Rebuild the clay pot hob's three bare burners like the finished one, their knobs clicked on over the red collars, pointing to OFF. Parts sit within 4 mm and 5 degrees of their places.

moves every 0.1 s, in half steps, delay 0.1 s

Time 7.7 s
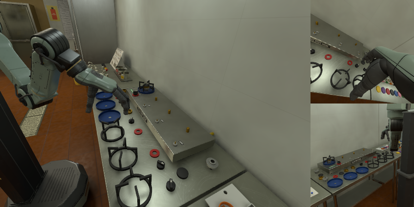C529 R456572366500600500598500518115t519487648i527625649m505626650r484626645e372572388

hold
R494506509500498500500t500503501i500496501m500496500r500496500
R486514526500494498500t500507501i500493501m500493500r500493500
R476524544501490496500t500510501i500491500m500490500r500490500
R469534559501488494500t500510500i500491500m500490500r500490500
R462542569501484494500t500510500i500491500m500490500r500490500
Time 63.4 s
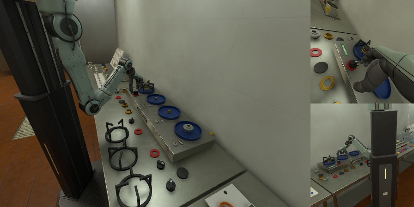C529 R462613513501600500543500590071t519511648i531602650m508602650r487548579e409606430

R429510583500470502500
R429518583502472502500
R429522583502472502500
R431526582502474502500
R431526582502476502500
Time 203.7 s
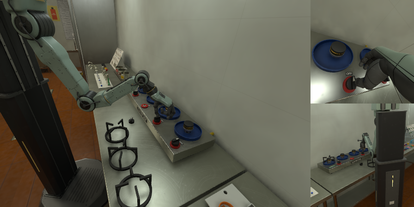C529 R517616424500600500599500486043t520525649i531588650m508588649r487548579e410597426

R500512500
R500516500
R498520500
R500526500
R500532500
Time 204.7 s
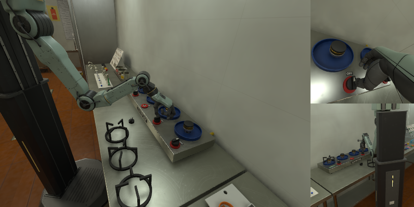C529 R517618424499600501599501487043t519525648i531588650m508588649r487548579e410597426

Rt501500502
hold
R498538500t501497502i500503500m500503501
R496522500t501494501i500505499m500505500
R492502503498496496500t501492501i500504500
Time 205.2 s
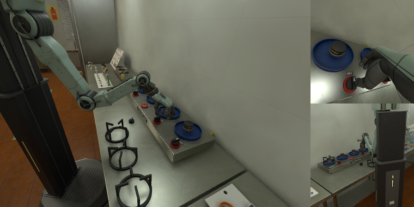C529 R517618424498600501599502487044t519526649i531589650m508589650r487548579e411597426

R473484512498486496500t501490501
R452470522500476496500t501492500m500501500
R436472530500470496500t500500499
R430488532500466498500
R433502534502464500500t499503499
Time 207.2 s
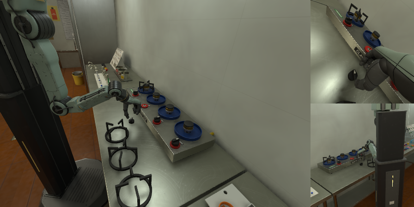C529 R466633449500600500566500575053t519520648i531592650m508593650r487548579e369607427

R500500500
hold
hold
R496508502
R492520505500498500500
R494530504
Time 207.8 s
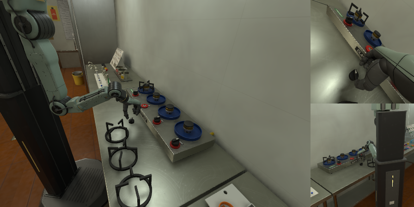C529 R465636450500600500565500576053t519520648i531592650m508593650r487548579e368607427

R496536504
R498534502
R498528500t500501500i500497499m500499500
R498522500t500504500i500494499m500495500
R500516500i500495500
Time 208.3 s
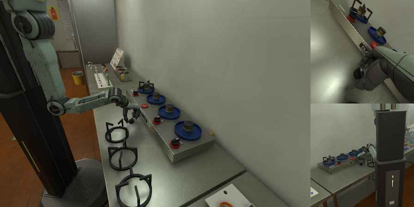C529 R464644450500600500565500576050t520521648i531589650m508591650r487548579e365607427

R500512500t500504500i500496500m500495500
Rt500503500i500496500m500495500
R502502500t500503500i500495500m500495500
Rt500503500m500495500
R500500500t500504500i500496500m500495500
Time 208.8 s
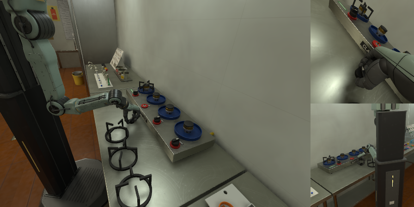C529 R465646450500600500565500576037t520526648i531582650m508583650r487548579e365607427

Rt500504500i500495500m500495500
Rt500499500m500501500
Rt500507499i499498499m500498499
Rt501521495i498493497m500491496r500500497
Rt503532491i498488496m499486495r500500496
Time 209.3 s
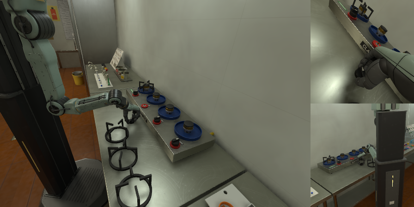C529 R464646450500600500565500576031t519530648i531580649m508580649r487549578e365607427

Rt503529491i498486496
Rt503529491i498485496m499485495r500500497
R500496500r500500497
R500480500i498484496r500500497
R502462502500502500500m500486495r500501497
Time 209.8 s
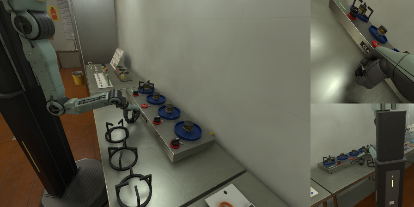C529 R465643450500600500565500576029t520531648i531579650m507579649r487549573e365607427

R507446509502510500500
R513434517500520500500r500501497
R520436522500526502500t503530490i498484495m500485494r500501497
R524444526500532502500t503533489i498483495m499484494
R524456528500534500500r500501498
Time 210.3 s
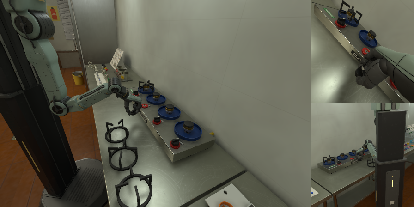C529 R469628455499600500579500561029t520531648i531579650m508579649r487550569e370607427

R524464528500534498500r500501499
R524470528500532500500
R524476528500532500500
R524480528500532500500
R524480528502534498500
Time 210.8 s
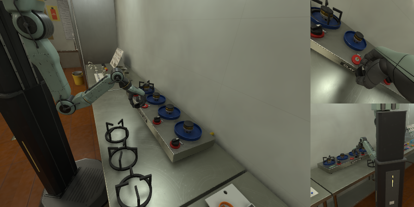C529 R476619463500600500595500530029t519531648i531579650m507578649r487551568e377606430

R524484528500534498500
R522488526500532500500
R522490526500532500500
R522492526500532500500
R522494526500530500500
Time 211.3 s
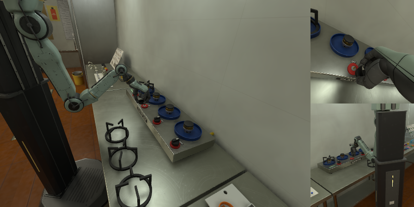C529 R483616471500600500600500499029t519531648i531579650m507578649r487551568e385605435

R520498522500526500500
R513504517500522500500
R509510511500516500500
R507510507500508500500
R504508504500504500500
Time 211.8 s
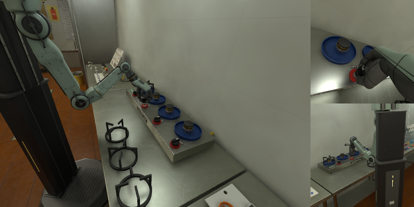C529 R486618474500600500599500483029t519531648i531579650m507578649r487551568e390603439

hold
R500502500
hold
hold
R500500500500502500500
hold
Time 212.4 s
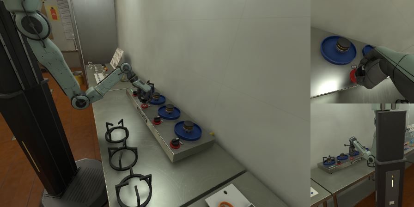C529 R486619475500600501598500482029t519531648i531579650m507578649r487551568e390603440

hold
R500504500502500498500
R500508498504502496500
R500514498
R500516498502500498500
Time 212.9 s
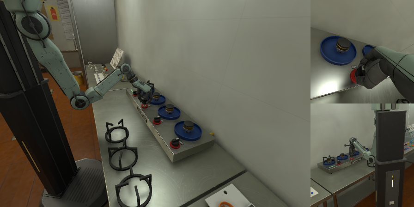C529 R486620475502600502598499481029t519531648i531579650m507578649r487551568e388604439

R500516500
R500514500
R500512500
R500510500
R500506500
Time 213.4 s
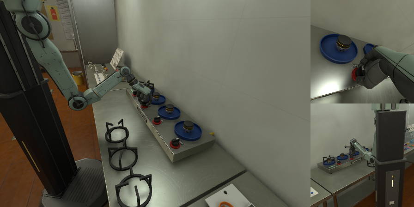C529 R486624474502600503598498481029t519531648i531579650m507578649r487551568e386604438

hold
hold
R500502500t502525493i498487496m500489496
R500504500t500509498i499495499m500496499
Rt500499500i500501500m500501500
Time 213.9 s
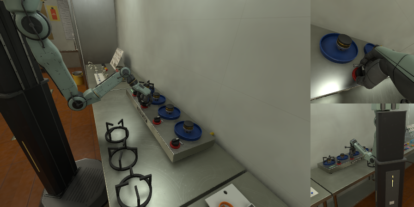C529 R486625475502600503598498481031t519529648i531580650m507579650r487551568e386604437

hold
Ri500501500
Rt501500500i500501500m500501500
Rt500498500i500503500m500503500
Rt500495500i500506500m500507500r500499503
Rm501506500r500498507
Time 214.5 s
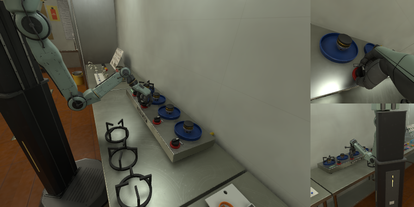C529 R486625475502600503598498481039t519526648i531584650m507584650r487551568e386604437

Rt500498500r500497508
R500498500r500499507
R500486500t500501500r500500505
R500472500r500500503
R500464500
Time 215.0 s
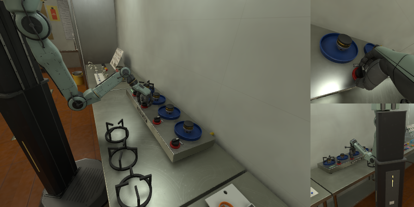C529 R486622475502600503598498481043t519525648i531587650m508587650r487549579e387604438

R502460498r500500501
R518470494498500502500
R531484489
R535498487498500502500
R531502489496500502500
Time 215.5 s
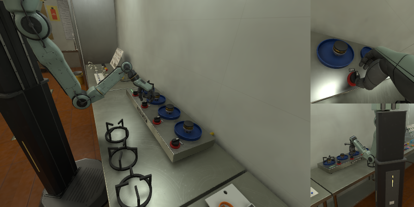C529 R491616473501600502598499481043t519525648i531587650m508587650r487549580e394602440

R521500492
R512500495498500500500
R504504498
R500506500
R500510500
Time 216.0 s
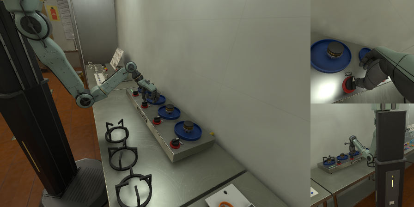C529 R495617471500600500598500481043t519525648i531587650m508587650r487549580e396601441

R500514500
R500518500
R500526500
R500532500t501500501
R500538500
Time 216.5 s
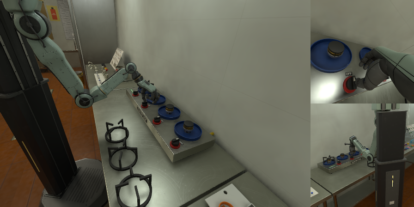C529 R495618471500600501598501481043t518525648i531587650m508587650r487549580e396601441

R500538500
R500540498
Rt502500502
hold
Rt502500502
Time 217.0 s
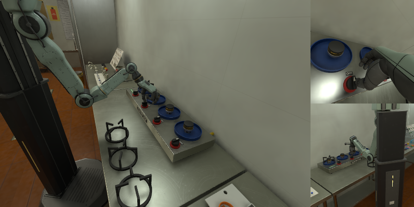C529 R495618471498600502598502481043t518525649i531587650m508587650r487549580e397601441

Rt503500501
R500540500
R500526500
R498510496
R495492484t503499501
R491478471
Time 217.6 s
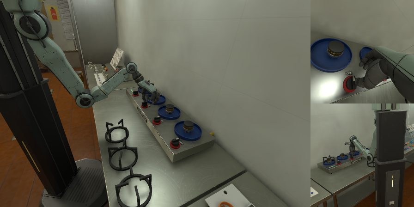C529 R495617471498600501598502481043t521525649i531587650m508587650r487549580e396601440

R489478467t499500499
R489490471t498500499
R495498484t498500499
R500500496
hold
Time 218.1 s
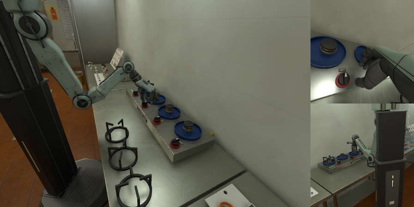C529 R493614464500600500598500481043t520525649i531587650m508587650r487549580e394602438

hold
hold
Rt499496501i499505502m500502501r500500501
Rt499485502i499518503m500512502r500498516
Rt500472501i497527501m499525502r498510544
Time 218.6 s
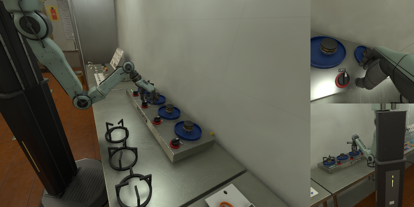C529 R493614464500600500598500481055t519519650i530596653m508592651r487547585e394602438

Rt500469498i497526498m497529500r497554561
Rt501478497i498519496m497525498r496574545
Rr500561516
Rt500497499
Rr501510498
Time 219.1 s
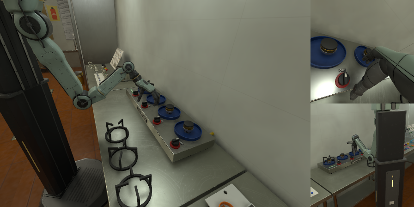C529 R493614464500600500598500481115t520487647i528625649m505625650r484621647e394602438

R500500498t500503501i499498501m500499500r500501499
R494498482498498500500t500506501i499495501m500495500r500495499
R489496461496494500500t500510501i500492501m500491500r500491500
R483496441496492498500t500510500i500491500m500490500r500490500
R480494425494492499500t500510500i500491500m500490500r500490500
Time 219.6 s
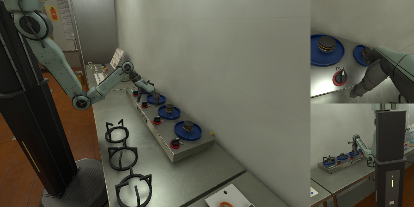C529 R490613456501600498599499485099t520498649i527616650m505617650r484616645e391603435

R477492414492490499500t500510500i500491500m500490500r500490500
R474494408492490499500t500510500i500490500m500489500r500490500
R472498406490490497500t500511500i500489500m500489500r500490500
R472498406490492497500t500511500i500490500m500489500r500490500
R474498406490492497500t500510500i500490500m500490500r500489500
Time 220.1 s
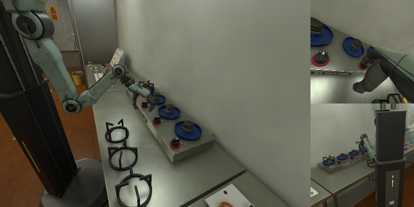C529 R484612433503600491600496494069t520512649i527601650m505601650r484601645e381606428

R474500406490492497500t500509500i500490500m500490500r500489500
R474504406490494499500t500509500i500490500m500490500r500489500
R474506406492494499500t500509500i500489500m500489500r500490500
R472510406492494497500t500509500i500494500m500493500r500495500
R472510406490494495500t500503500i500494500m500494500r500495500
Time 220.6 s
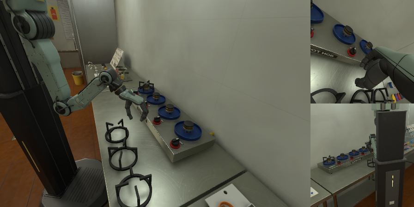C529 R477613407507598484600493501038t520527649i527584650m505584650r484583645e373606426

R472512408490494497500t500504500i500496500m500496500
R474514408490494497500t500503499i500497499m500498499
R476518408492494497500t501514497i500492498m500496499
R474520410492496497500t500502500i500499500m500499500
R475518416492496497500t500506499i500496500m500498500
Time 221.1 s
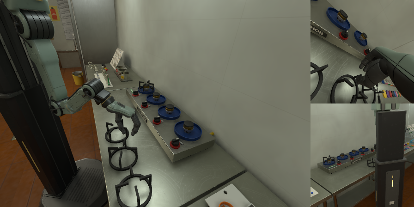C529 R469617378513596476599489509019t520539647i527576649m505578650r484580645e369607425

R478518426492494497500t499495501i500503501m500501500
R483520443494496499500m500501500
R489520463496498498500
R496516480
R497512492498500500500
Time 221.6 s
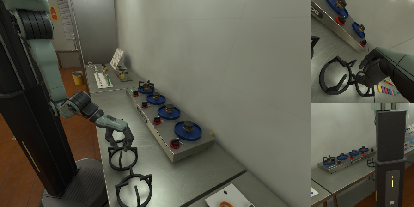C529 R465622364516595472598487513025t519534648i527578650m505579650r484580645e369607424

hold
R500502500
hold
R500500500
hold
hold
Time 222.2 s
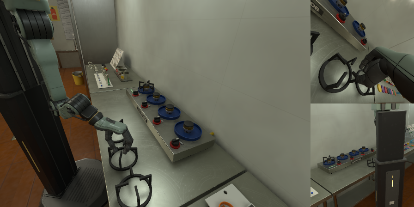C529 R465623364516595472598487513025t519534648i527578650m505579650r484580645e369607425

R500510500
R500522500
R500528500
R500528500
R500524502
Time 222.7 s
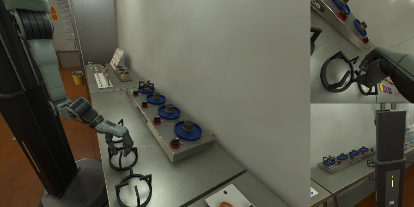C529 R465628364516595472598487513025t519534648i527579650m505579650r484580645e368607426

R500518500t500501500i500498500m500499500r500498500
R498510500t500504500i500494500m500495500r500495500
R500506500
Rt500504500i500494500m500495500r500495500
Rt500503500i500494500m500495500r500495500
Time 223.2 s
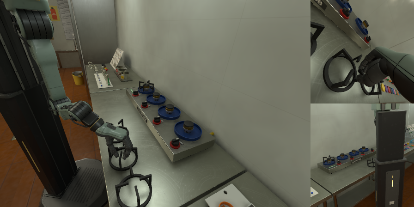C529 R465631364516595472598487513014t519538648i527571650m505573650r484574645e367607427

Rt500503500i500494500m500495500r500495500
Rt500503500i500494499m500495500r500495500
Rt500503500i500498499m500495500r500495500
Rt500504500m500495500r500495500
R498500500t500499500m500495500r500495500
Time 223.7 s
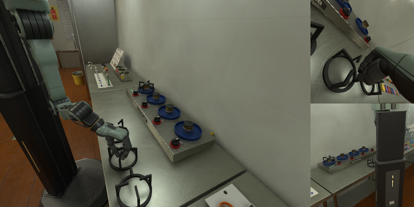C529 R465631364516595472598487513006t520542649i527568650m505566650r484566646e367607427

Rt501508498i500494499m500498499r500495500
Rt503525490i499484494m501494496
Rt505541480i499476489m501490493
Rt506543477i499474487m501488493
Rt506543477i499473486m501486493r500499500
Ri499472486r501493497
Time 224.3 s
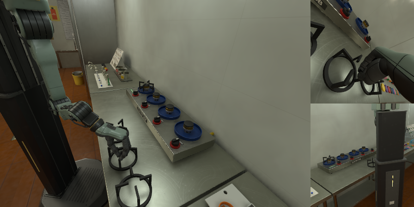C529 R465631364516595472598487513001t520545647i528566650m506565650r484561646e367607427

hold
hold
R500496500
R500488500
R500474500
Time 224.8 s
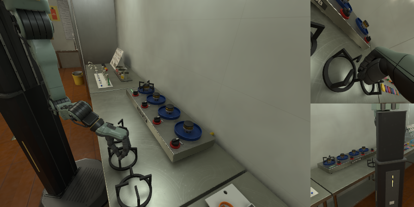C529 R465631364516595472598488513001t521545648i527566650m507565650r485558644e367607427

R502460502r500498499
R510442505500500500500
R521424510r499500500
R537428515502502500500
R550442520502504500500
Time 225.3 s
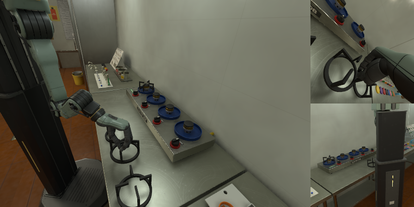C529 R471614366515594471599488512001t521545648i527566650m507564650r484557643e374606421

R558450525502504500500
R561452527502504500500
R561454527504504500500
R561454527504504500500
R562454525502504498500
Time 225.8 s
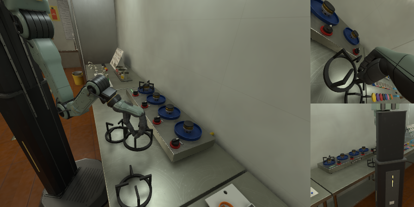C529 R486604373514595471599488508001t521545648i527566650m507564650r484557643e389603415

R560454525502504498500
R561454527502506498500
R561454527502506500500t503542477i498471485m500486492r501500501
R561454527502506498500
R561454527502508498500
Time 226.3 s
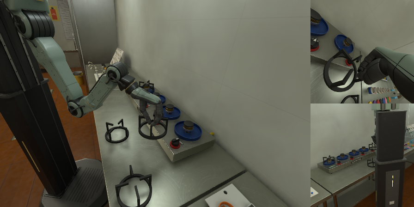C529 R505591380512595471599488501001t521545648i528566650m508564650r484558644e406597413

R562458527502508500500
R564462527502508500500
R567472528502508498500
R569478530502508498500
R571482530502510498500
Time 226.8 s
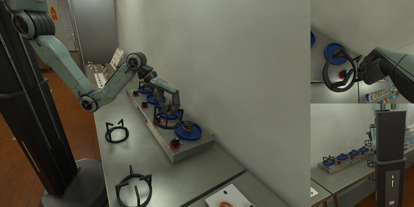C529 R522584387509595471599488494001t521545648i528566650m508564650r485558644e423589415

R571482530502510498500
R571484530504510498500
R569486530504510496500
R561490527502510496500
R550494522500508498500
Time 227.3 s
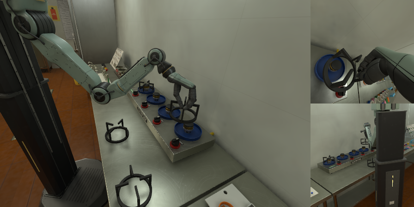C529 R542582395507595471598488484001t521545648i528566650m508564650r485558644e437578420

R538496517502506498500
R529496512502504498500m498485491
R519496506502504498500
R512496505
Rm501486492
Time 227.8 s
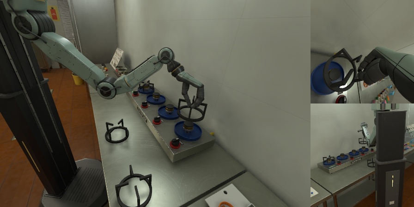C529 R550582398506596471597488479001t521545648i528566650m504564649r485557644e442574422

hold
R498494500
Rm503487493r500501501
hold
hold
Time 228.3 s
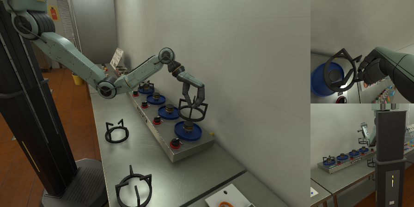C529 R550582398506595471597487480001t521545648i528566650m505564649r485557644e442574422

hold
hold
R496494502
hold
hold
hold
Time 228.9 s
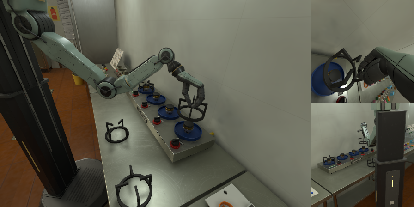C529 R549582399507595471597487480001t521545648i528566650m506564649r485557644e441574422

R500502500
R500510498
R498524496
R498536496
R500550498
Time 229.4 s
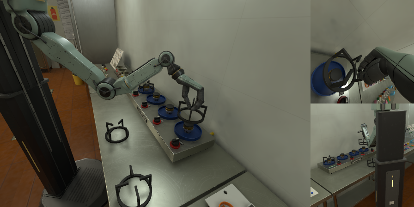C529 R549588398506596471597487480001t521545648i528566650m506564649r485557644e439576422

R500558500t502542477i497470484m500486492
R498558500
R498548500
R498536500
R498530500
